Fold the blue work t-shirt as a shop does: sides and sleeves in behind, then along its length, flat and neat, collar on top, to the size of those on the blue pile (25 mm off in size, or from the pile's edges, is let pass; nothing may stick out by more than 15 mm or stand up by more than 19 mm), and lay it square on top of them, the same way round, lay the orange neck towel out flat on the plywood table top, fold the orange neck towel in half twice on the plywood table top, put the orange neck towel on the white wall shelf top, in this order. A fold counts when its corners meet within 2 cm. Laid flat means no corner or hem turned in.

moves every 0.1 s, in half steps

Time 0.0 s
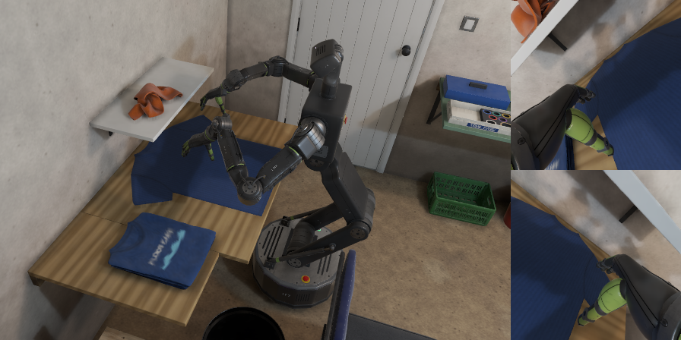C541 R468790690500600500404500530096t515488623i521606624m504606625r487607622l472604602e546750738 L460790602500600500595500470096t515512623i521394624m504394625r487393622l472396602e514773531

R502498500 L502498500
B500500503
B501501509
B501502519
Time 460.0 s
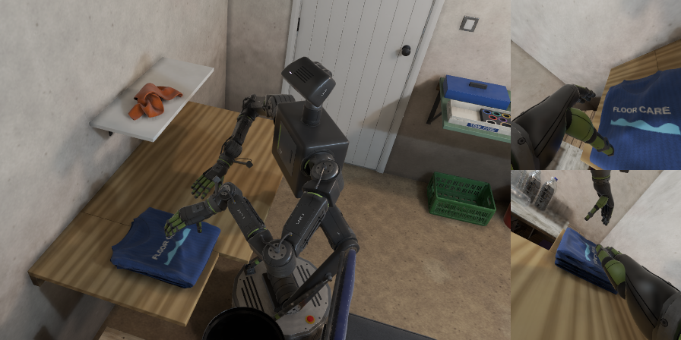C541 R476812561477589460456454423030t555604575i527643597m504653602r482645597l460623585e517769672 L457787493471595491592531526096t515512623i521394624m504393625r487393621l471395602e536751439

hold
Rt506497502i499498503m500499501 Ll501500500
Rt521476514i497489512m500491508r501497504l500499500
Rt520446533i495475521m500478517r502487513l502496504
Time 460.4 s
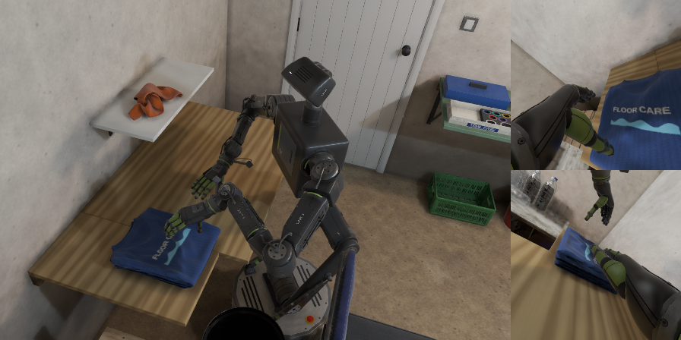C541 R476812561477589460456454423036t568592583i525637604m504648607r483643599l460622586e517769672 L457787493471595491592531526096t515512623i521394624m504393625r487393621l473397603e536751439

Rt493420544i495468522m499467518r504479517l506492509
Rt448409536m500463515r504468519l510485514
Rt442433518i499485507l509484513
Rt462463502m500487503r502484507l506490507
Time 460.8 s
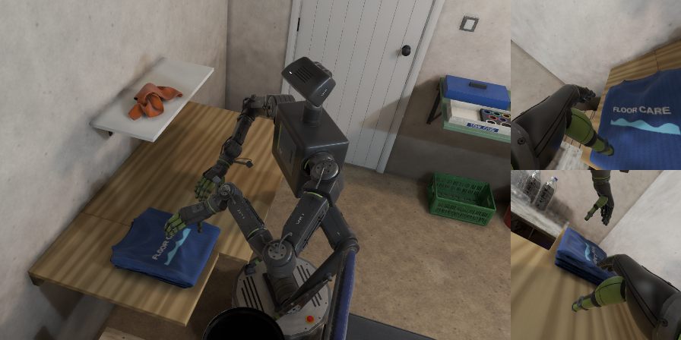C541 R476812561477589460456454423096t526496626i521607623m504608625r487611620l471606601e517769672 L457787493471595491592531526096t515512623i521394624m504393625r487393621l473397603e536751439

Rt488485497r501494502l502496503
Rt493495498
Rl501499501
Rl501500500
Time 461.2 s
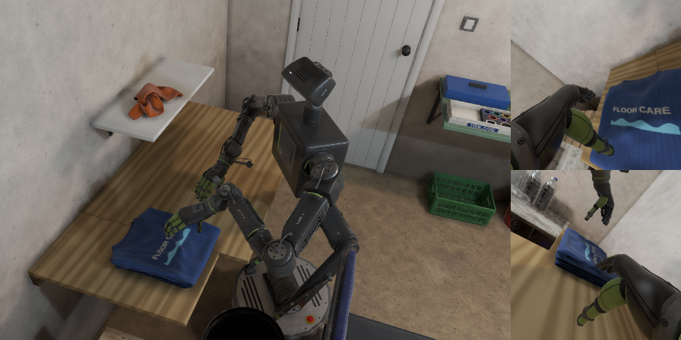C541 R476812561477589460456454423096t516488623i521605624m504606625r488607621l472604602e517769672 L457787493471595491592531526096t515512623i521394624m504393625r487393621l473397603e536751439

hold
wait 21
L500496498500502498500
L497490494501506494500e504498496
L493482489503512492500e513500491
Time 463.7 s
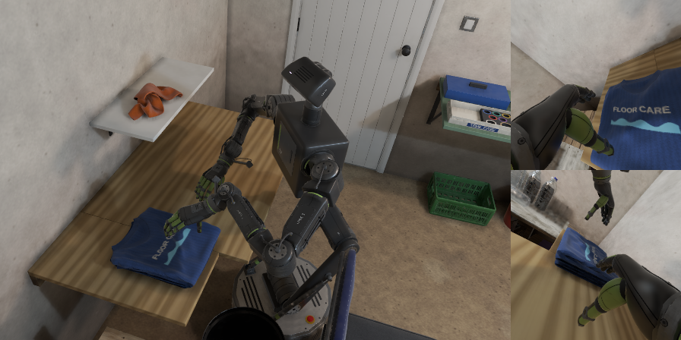C541 R476812561477589460456454423096t515488623i521605624m504606625r488607621l472605602e517769672 L457786493473596492593529524096t515512623i521394624m504393625r487393621l473397603e536751438

L491472487505520492500e521500488
L488458481507526495500e526492485
L485440476510530499500e532492481
L485420472511534505500e536492480
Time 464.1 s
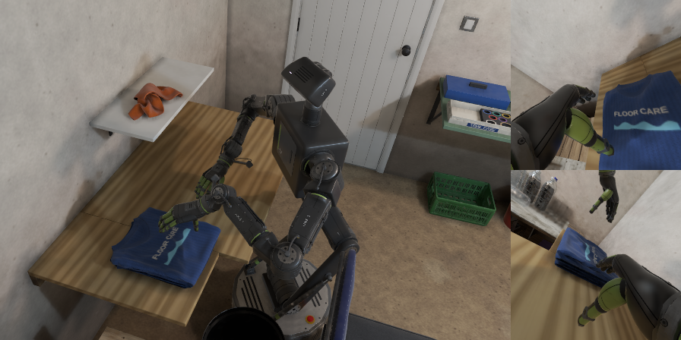C541 R476812561477589460456454423096t515488623i521605624m504606625r488607621l472605602e517769672 L454778490476597501597524508096t515512623i521394624m504393625r487393621l473397603e541750435

L485400468512536515500e538490480
L486382462513536528500e542490480
L491368457510532537500e540494484
L497356451509526543500e540490484
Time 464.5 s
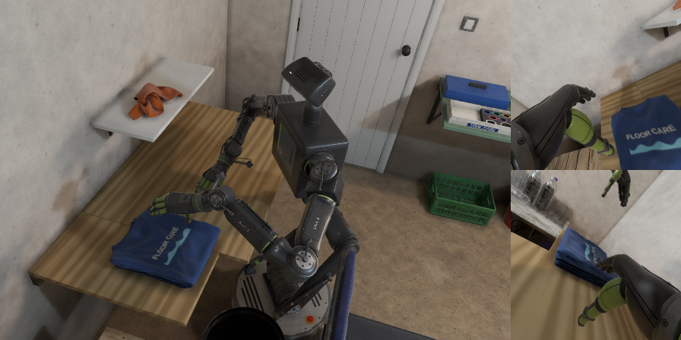C541 R476812561477589460456454423096t515488623i521605624m504606625r488607621l472605602e517769672 L450753482461590517590541486096t515512623i521394624m504393625r487393621l473397603e550748431

L504356448507520547500e534488488
L512362449503514547500e534488488
L517380454501510542500e529492491
L516402462500506534500
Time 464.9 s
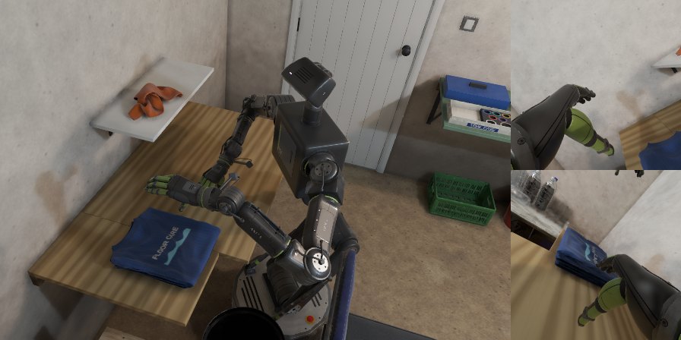C541 R476812560477589460456454423096t515488623i521605624m504606625r488607621l472605602e516769672 L451723472436572526569569478096t515512623i521394624m504393625r487393621l473397603e557745428

L513434473501502524500
L507466487501500512500
L504488496500500504500
hold
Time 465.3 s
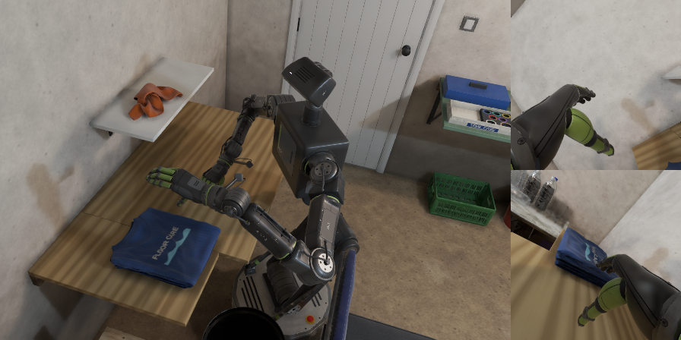C541 R476812560477589460456454423096t515488623i521605624m504606625r488607621l472605602e517769672 L453713468428564527560576477096t515512623i521394624m504393625r487393621l473397603e559744428

hold
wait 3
L502498504
hold
L504498504
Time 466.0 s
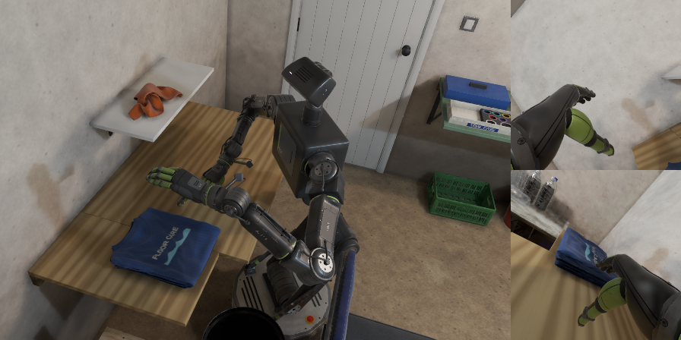C541 R476812560477589460456454423096t515488623i521605624m504606625r488607621l472605602e517769672 L453713468429564527560576477096t515512623i521394624m504393625r487393621l473397603e559744428

hold
hold
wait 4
R500498500
R498498500
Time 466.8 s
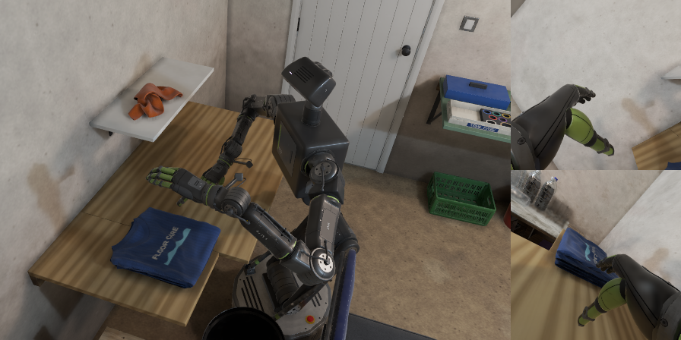C541 R476812560477589460456454423096t515488623i521605624m504606625r488607621l472605602e516769672 L453713468429565527560576477096t515512623i521394624m504393625r487393621l473397603e559744428

R494496497498502500500
R489492495498506500500e489504493
R483490490500508498500
R477486487500508498500
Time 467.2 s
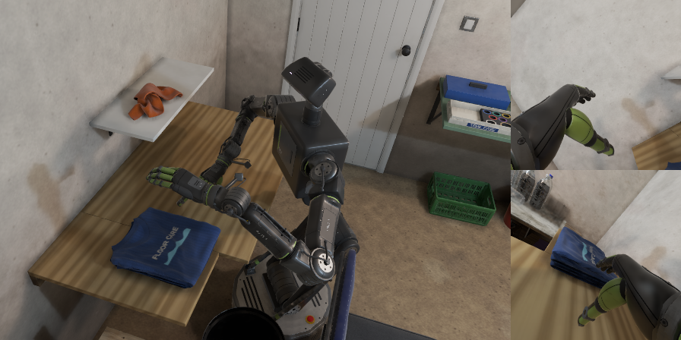C541 R473811559477589460453454425096t515488623i521605624m504606625r488607621l472605602e514770670 L453713468429564527560576477096t515512623i521394624m504393625r487393621l473397603e559745428

R471484485498510498500e476508481
R468480480498512498500e468506478
R464474478498512498500e463506474
R460470476498514498500e459504471
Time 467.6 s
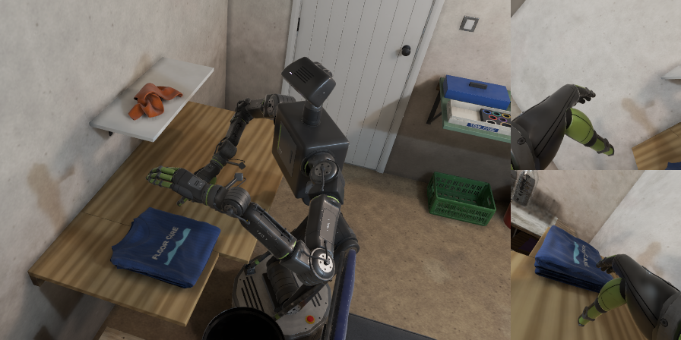C541 R466807555475589462446454429096t515488623i521605624m504606625r488607621l472605602e508771666 L453713468429564527560576477096t515512623i521394624m504393625r487393621l473397603e559744428

R459466473498516498500e453500467
R457460471498516498500e450496462
R455454471498516498500e446492460
R455448471498518500500e442484457
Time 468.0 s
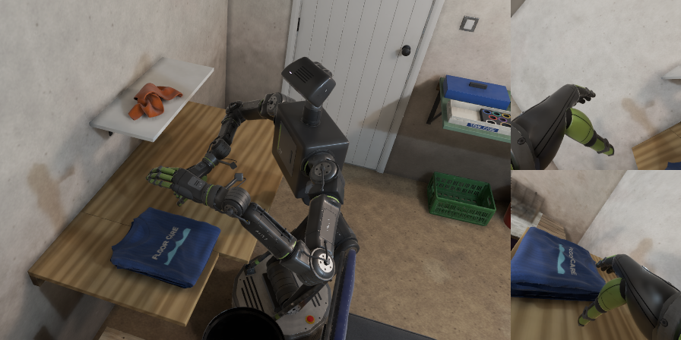C541 R456799549473589464437455437096t515488623i521605624m504606625r488607621l472605602e497770658 L453714468429565527560576477096t515512623i521394624m504393625r487393621l473397603e559744428

R455444471498518502500e441478455
R457438471500518502500e439470453
R459432471500520502500e439462451 L502498502
R461426474499522506500e441454451
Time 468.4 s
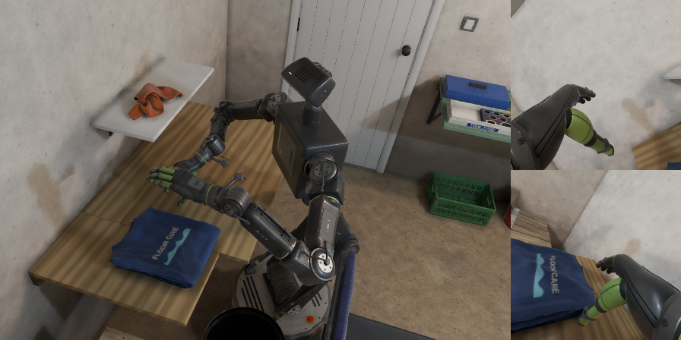C541 R446786542467589467429454446096t515488623i521605624m504606625r488607621l472605602e484764648 L453713468429564527560576477096t515512623i521394624m504393625r487393621l473397603e559744428

R464424478499522508500e445446452
R468420480499520510500e449438454
R471416485499520510500e455434455
R473414489499522512500e460432457
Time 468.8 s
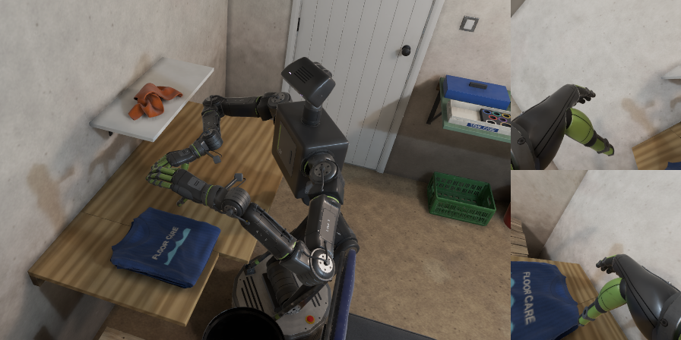C541 R438769538457586473425449458096t515488623i521605624m504606625r488607621l472605602e473751639 L453714468429565527560576477096t515512623i521394624m504393625r487393621l473397603e559744428

R477414493496524514500e466428458
R480414496496522516500e472422459
R486418500498522516500e480424466
R489420505498520516500e485428468
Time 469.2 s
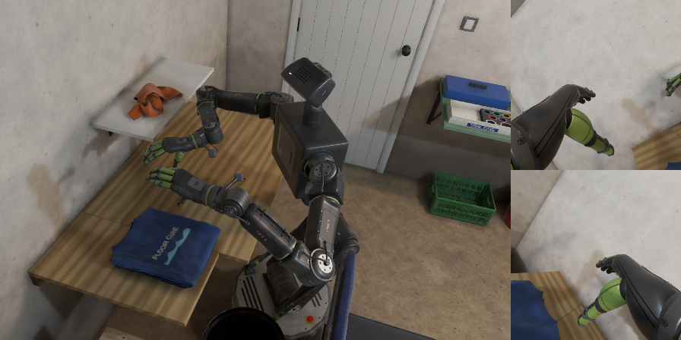C541 R433751537444580480425441472096t515488623i521605624m504606625r488607621l472605602e467735630 L453714468429565527560576477096t515512623i521394624m504393625r487393621l473397603e560744428

R491422507496520516500e491430473
R495432508496518514500e495442475
R497428508494516515500e498442478
R499444510496514514500e502450482
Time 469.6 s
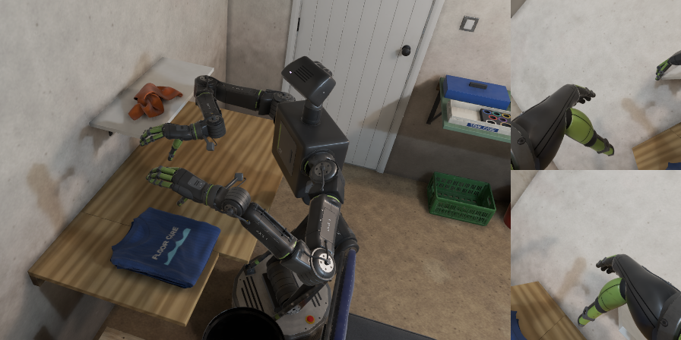C541 R431735538433573486429431484096t515488623i521605624m504606625r488607621l472605602e465721625 L453713468428564527560577477096t515512623i521394624m504393625r487393621l473397603e560744428

R501452510497512512500e504460486
R503458508497510510500e503466488
R503470508497508506500e503474490
R501482506500504504500
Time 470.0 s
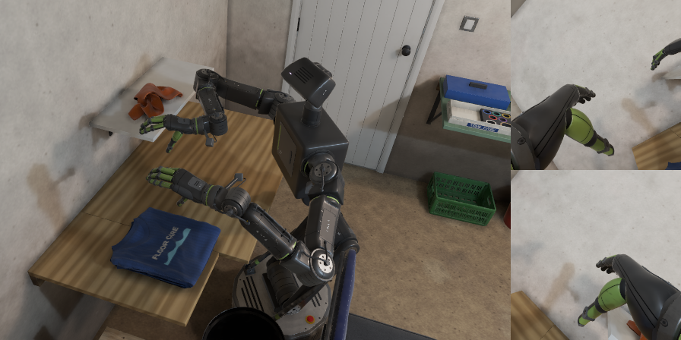C541 R431727540427568490433426491096t515488623i521605624m504606625r488607621l472605602e466713623 L453713468428564527560576477096t515512623i521394624m504393625r487393621l473397603e559744428

R502490504500502502500
hold
hold
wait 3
R501498506
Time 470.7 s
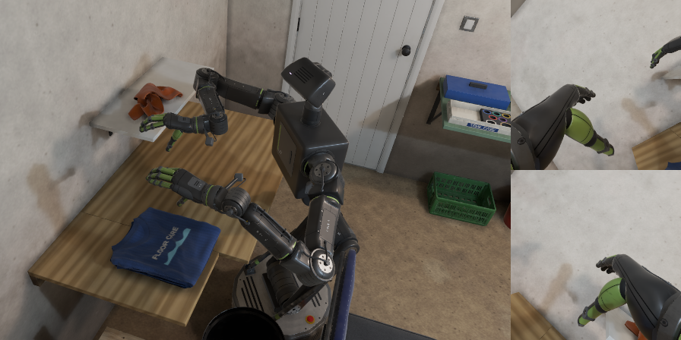C541 R431726540426567491433426492096t515488623i521605624m504606625r488607621l472605602e466713622 L453714468429564527560576477096t515512623i521394624m504393625r487393621l473397603e559744428

hold
hold
hold
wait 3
B500500498
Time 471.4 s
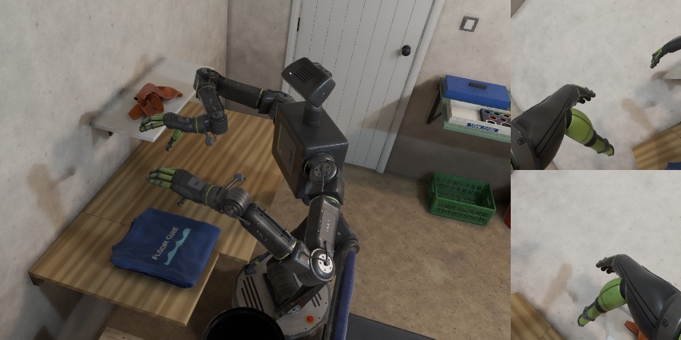C541 R430726540426567491433426492096t515488623i521605624m504606625r488607621l472605602e466713623 L453714468429564527560576477096t515512623i521394624m504393625r487393621l473397603e559744428

B498498491
B496495479
R503498506 B493493465
B491491453
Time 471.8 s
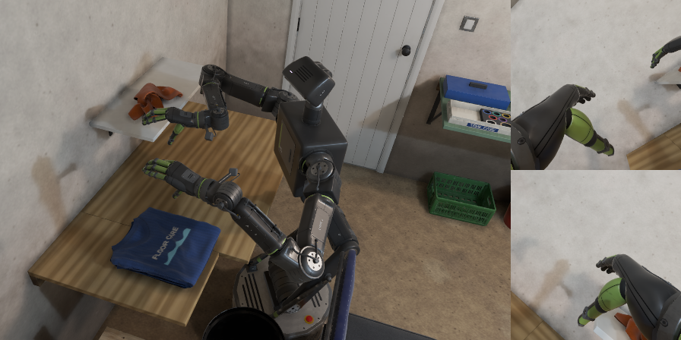C541 R431726553426567497433426497096t515488623i521605624m504606625r488607621l472605602e471713631 L447714480431564533558576473096t515512623i521394624m504393625r487393621l473397603e553744431

B488488443
B487486435
B486486429
B485486426
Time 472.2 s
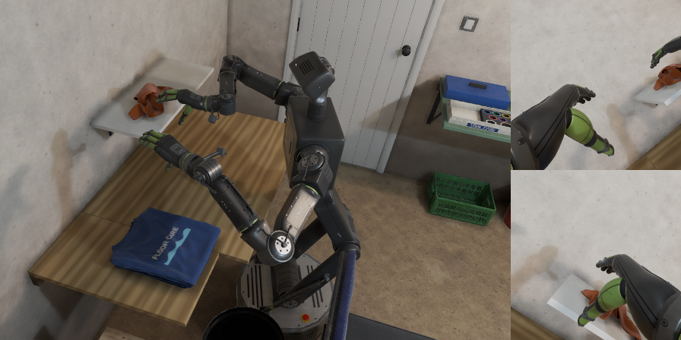C541 R436726589427567511434426510096t515488623i521605624m504606625r488607621l472605602e491713655 L438713513439565546552576461096t515512623i521394624m504393625r487393621l473397603e532744443

B484485425
B485485427
B486486431
B488488438
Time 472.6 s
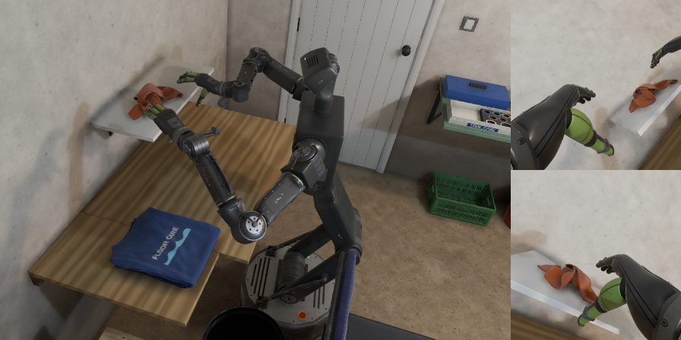C541 R451726624431567527437426524096t515488623i521605624m504606625r488607621l472605602e518713677 L436713550450565558542576451096t515512623i521394624m504393625r487393621l473397603e513744461

B490490447
B492492459
B494494471
B497497485
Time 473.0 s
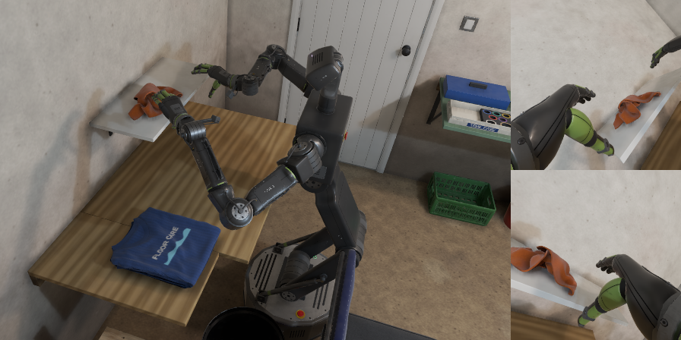C541 R461726641434567534441426531096t515488623i521605624m504606625r488607621l472605602e536713688 L438713569457565563536576447096t515512623i521394624m504393625r487393621l473397603e503744474

hold
hold
hold
hold
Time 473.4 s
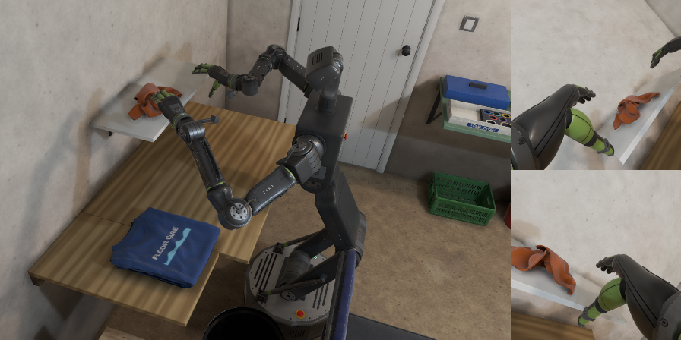C541 R460726640434567534440426531096t515488623i521605624m504606625r488607621l472605602e537713688 L437714569457564563536576447096t515512623i521394624m504393625r487393621l473397603e502745475

hold
hold
hold
hold
hold
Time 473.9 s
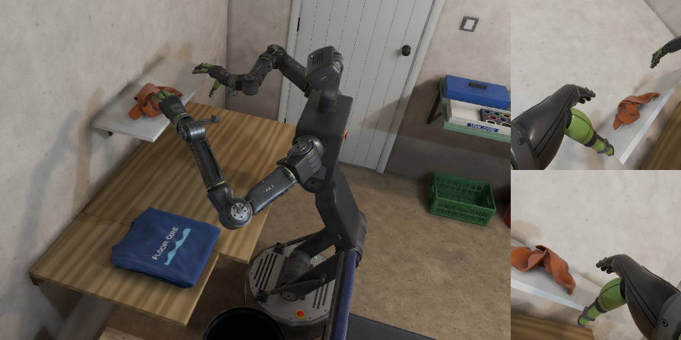C541 R461726640434567534441426531096t515488623i521605624m504606625r488607621l472605602e537713688 L438714569457564563536576447096t515512623i521394624m504393625r487393621l473397603e502744474

hold
hold
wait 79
R502500502t500509501i500492501m500494500r500494500l500496502 L501498508t500490501i500508501m500506500r500507500l499505503
R500502502500498500500t500516501i500484501m500488500r500487500l500491505 L498500514t500484501i500517501m500512500r500513500l500510505
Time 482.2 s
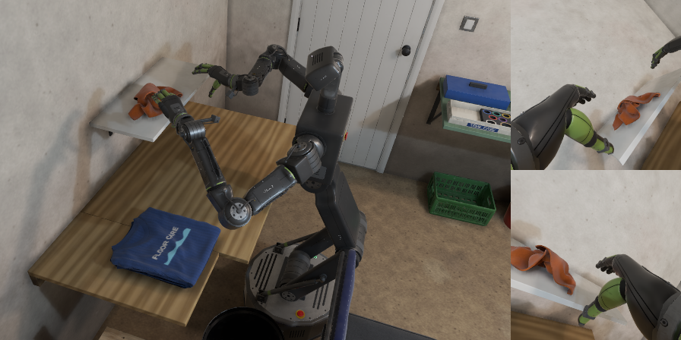C541 R460726640434567534440426531095t515491623i521600625m504603625r488603621l472602603e537713688 L437714570457564563536576447093t515507624i521399625m504397625r487397621l472400605e502745475

R496504502500496500500t500514501i500485501m500488500r500488500 L498502522500502500500t500485501i500515501m500512500r500512500l500510505
R494506503500496500500i500487500m500488500r500488500l500494503 L495502526t500487500i500513500m500512500r500512500l500510504
R494508503500494500500t500509501i500487500m500488500r500488500l500491503 L493504529502502502500t500487500i500513500m500512500r500513500l500511502
R492508501498494500500t500512499i500488500m500488500r500488500l500489503 L490504533t500487500i500512500m499512500r500512500l500512501
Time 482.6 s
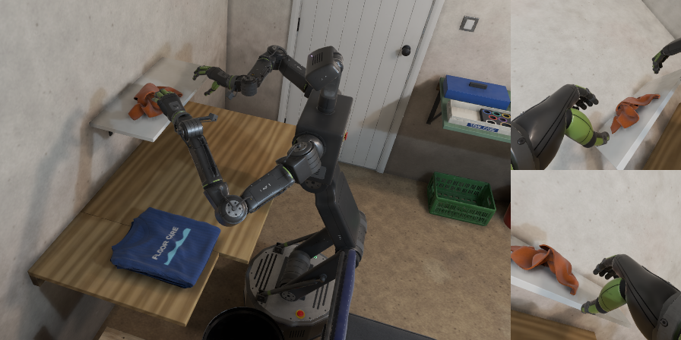C541 R458728640433567532439426529062t515508626i521582625m504587625r488586621l472591608e538714689 L435715575458564564535577447058t515489624i521418625m504413625r487414621l473415610e499746479

R490510501498492500500t500500498i500488500m500488500r500488500l500489502 L488506539t500488500i500512500m499512500r500512500l500511500
R488512503500492500500t500505499i500490500m500488500r500488500l500487500 L485506543502502502500t500490500i500510500m500512500r500512500l500510499
R485512504500492498500t500508499i500495500m500488500r500489500l500489500 L485510543t500493500i500505500m500512500r500511500l500504500
R486512502500492498500i500496500m500495500r500495500l500490500 L485508543502502502500t500498500i500504500m500505500r500505500l500504500
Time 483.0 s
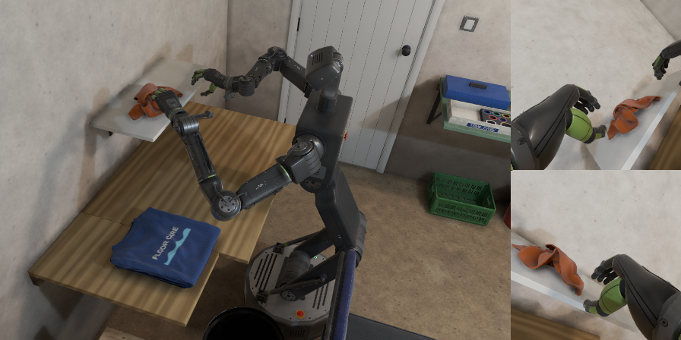C541 R455731640432568528436427525041t515516624i521571625m504572625r488572621l472576609e539716690 L432717584458563565534578447034t515477624i521429625m504428625r487428621l472425609e494748486

R486510502500492500500t500511500m500496500r500496500l500495500 L483508542502504500500t500498500m500504500r500503500l500503500
R485510504498492500500t501508499i500493499m500497499 L483510540t500493498i500505499m500502499
R485512504498490500500t500502500i500499500m500498500 L483510540502502502500t500498500i500501500m500502500
R485512504500490500500t501508498i500496499m500497499 L483510542t500492498i500504499m500502499r500501500
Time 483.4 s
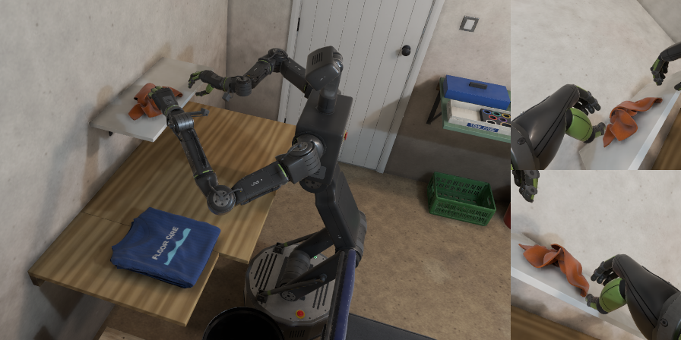C541 R451734641431569523435427521029t515524624i521567625m504569625r488570621l472572609e540719692 L427719593459562567532579447027t515473624i521432625m504430625r487430621l472428609e490750494

R485510504500492498500t501520495i499491498m500494499 L483510542502502502500t500503501i500498501m500500501
R483508506500492498500t500503500i499500500m500499500e506500505 L482512540502502502500
R483510506498492500500t499494502i500506501m500502501 L482512538502502502500
R485510506498494500500 L482512538i500499500
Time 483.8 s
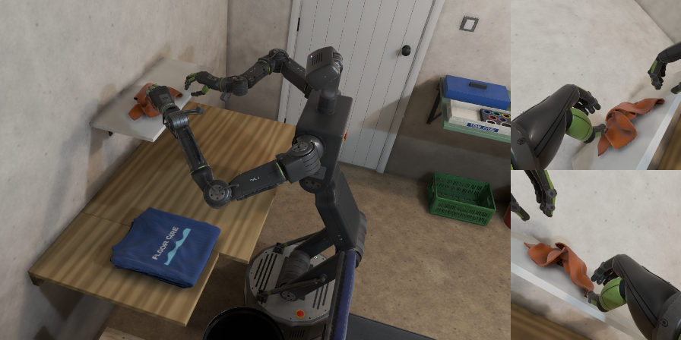C541 R447737642431570518433428518024t515528624i521567625m504568625r488570621l472572609e541720693 L423722602459561568531580448030t515476624i521431626m504430626r487430621l472428609e487752502

R485508506500496500500 L482510538504500500500
R483508506500498500500i500501500 L480512538
R481510504500498500500 L480514536502500502500
R481510504500498500500 L480514534
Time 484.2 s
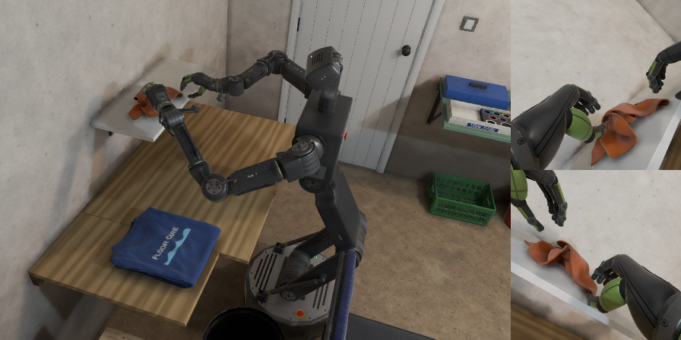C541 R442739643431570517432429517029t515525624i521569625m504569625r488570621l472572609e541721693 L418725610459559570530581449030t515476624i521431626m504430626r487430621l472428609e485753511

R485508506500498498500 L482512532502500502500
R487504507 L485510529
R489504505500498500500 L487510523
R490504503 L490508519502500500500
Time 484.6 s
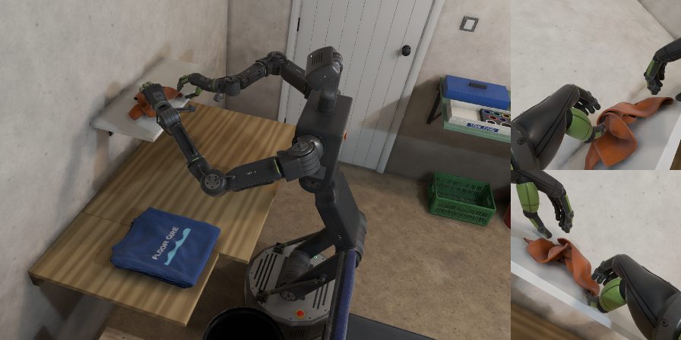C541 R439741644431571516431429516029t515525624i521569625m504569625r488570621l472572609e540723692 L414728616459558570529581449030t515476624i521431626m504430626r487430621l472428609e484753517

R492502503500498500500 L492506515
R494500501 L495502511
L497500506
hold
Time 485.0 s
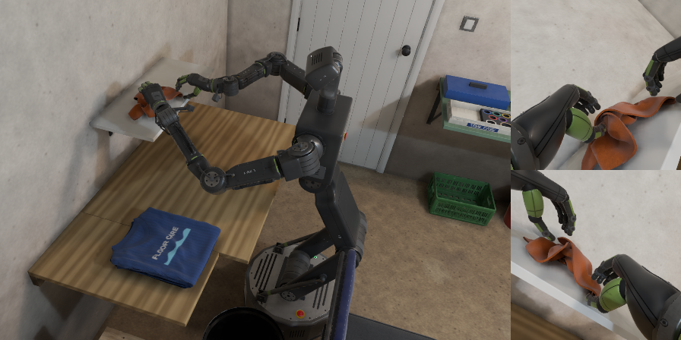C541 R437741645431571516431429515029t515525624i521569625m504569625r488570621l472572609e540723692 L412729618459558571529582450030t515476624i521431626m504430626r487430621l472428609e483753521

hold
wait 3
R502498498 L504496498
L504496496
hold
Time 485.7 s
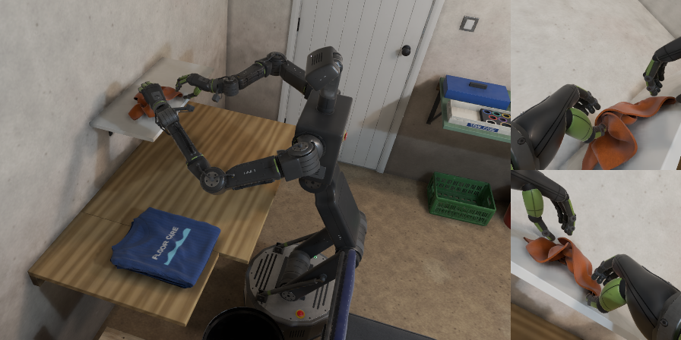C541 R437741645431571516431429515029t515525624i521569625m504569625r488570621l472572609e540723692 L412729618459558571529582450030t515476624i521431626m504430626r487430621l472428609e483753520

hold
hold
L502498502
R500498500 L502498504
R498498502e498492498 L502498504502500502500
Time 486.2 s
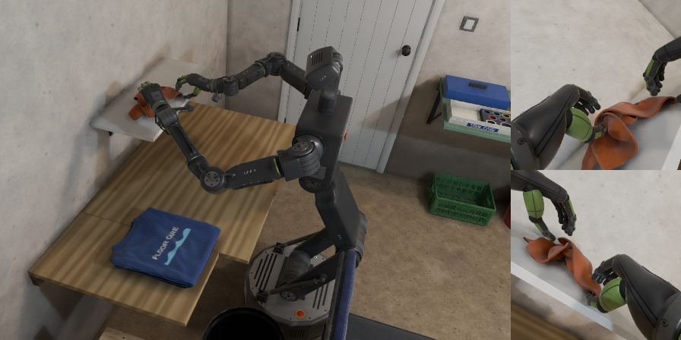C541 R437741645431571516431429515029t515525624i521569625m504569625r488570621l472572609e539723692 L412729618459558571529582450030t515476624i521431626m504430626r487430621l472428609e483753521

R496500504e498494498 L499498506
R496500504 L499500508
R496500504 L499498508
R496498504 L497498508
